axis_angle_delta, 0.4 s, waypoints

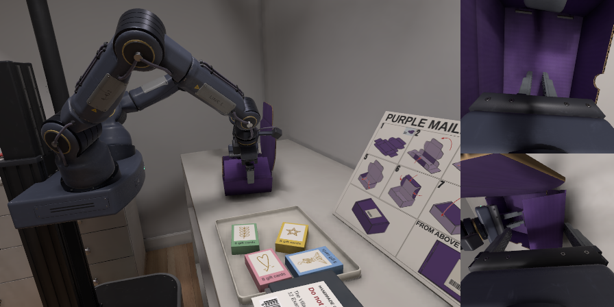R 539 -137 97, 11 53 -84, -12 -83 -54, 110. L 551 -20 17, -4 -32 -95, -99 13 0, 20. Base. Camera 354 -976 387, 14 95 -28, 98 -17 -8

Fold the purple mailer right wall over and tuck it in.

right position: 0.0 0.0 1.1; rotation: 0.99 -0.15 0.01 21.4; gripper: 10.0
left position: 0.0 0.0 -1.2; rotation: 0.89 -0.25 0.38 0.2
base: 0.0 0.0 0.0
